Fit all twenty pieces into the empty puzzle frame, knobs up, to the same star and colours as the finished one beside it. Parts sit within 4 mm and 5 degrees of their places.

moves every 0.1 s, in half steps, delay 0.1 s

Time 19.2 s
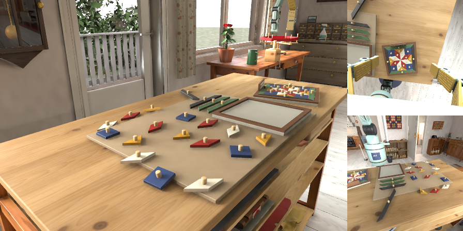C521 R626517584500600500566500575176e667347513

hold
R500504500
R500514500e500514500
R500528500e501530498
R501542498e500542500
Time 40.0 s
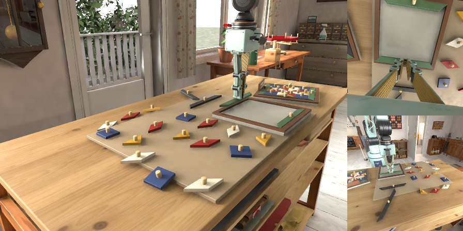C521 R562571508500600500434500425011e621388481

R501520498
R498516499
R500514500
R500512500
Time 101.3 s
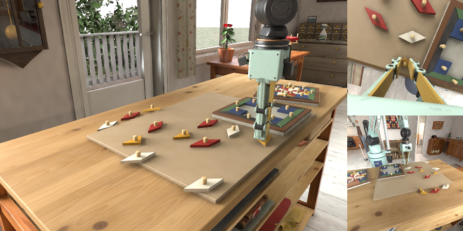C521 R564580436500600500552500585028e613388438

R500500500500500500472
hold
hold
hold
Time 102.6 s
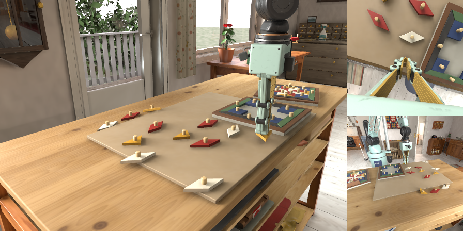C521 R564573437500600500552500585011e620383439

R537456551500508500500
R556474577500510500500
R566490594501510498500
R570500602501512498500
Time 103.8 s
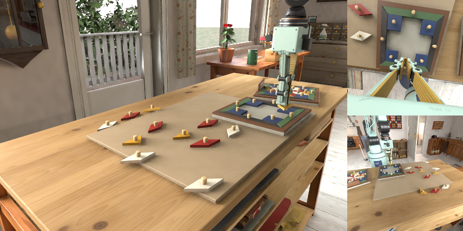C521 R595569478499600499566501575011e638375465

hold
hold
R499508502
R498516503
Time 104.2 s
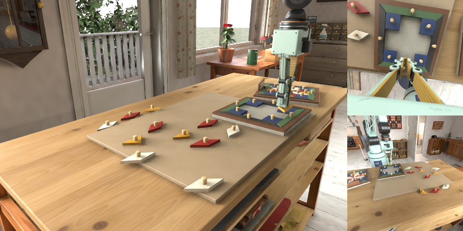C521 R594570478500600500566500575011e636376465

R497522500
R500520500
R500518500
R500514500
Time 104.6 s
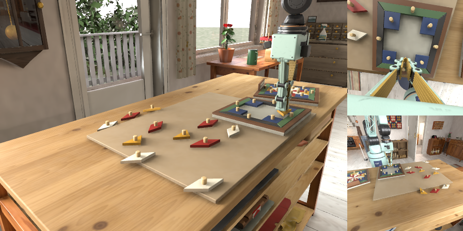C521 R594574479500600500566500575011e632379467

R500512500
R500510500
R501508498
R504504498
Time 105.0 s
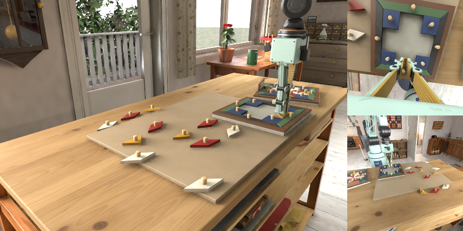C521 R594576479500600500566500575011e630380467

R504502498
hold
R501502498
hold
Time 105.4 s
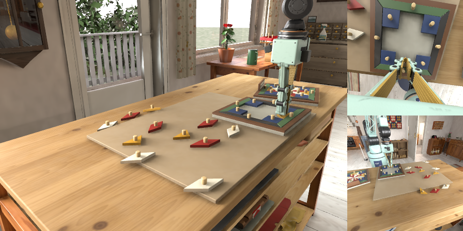C521 R595577478500600500566500575011e630380467

hold
R501502498500500500510
hold
hold
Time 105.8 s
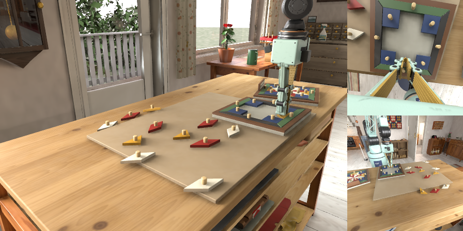C521 R595577478500600500566500575020e629380467

hold
hold
hold
R499486502
R499472502500502500535
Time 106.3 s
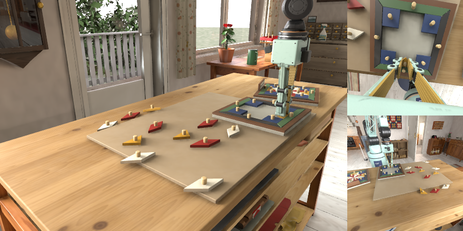C521 R595577478500600500566500575021e630380467

R490456503
R474450509498506499500
R442460520497514498500
R406478531493522495500
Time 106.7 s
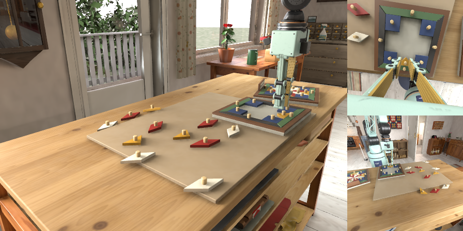C521 R591567479500600500569500572042e637376465

R382494538493528493500
R375500541493532495500
R373502544495532497500
R373502544495530497500
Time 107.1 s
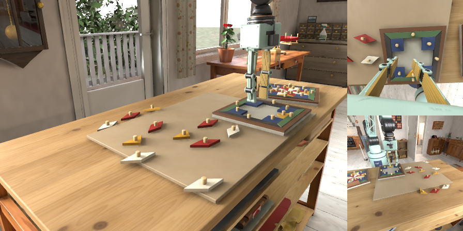C521 R567565487505600494582499557056e623385472

R371502543497530498500
R371504543497530498500
R371504543497532498500
R371504543497532498500
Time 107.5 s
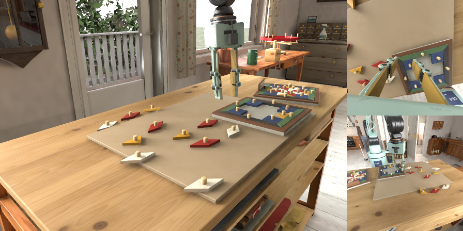C521 R540565497509599489593496537056e607398479

R372504541497530498500
R374504543497530498500
R373506544498532496500
R373504544498532496500
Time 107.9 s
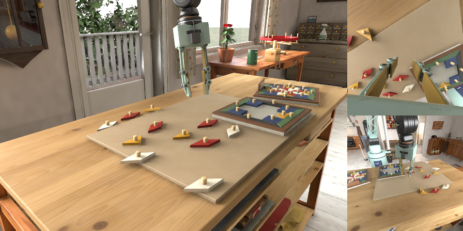C521 R514565506512598484598491516056e591416486

R376506539498530496500
R384506538497528498500
R397508534498524499500
R408510533500522497500
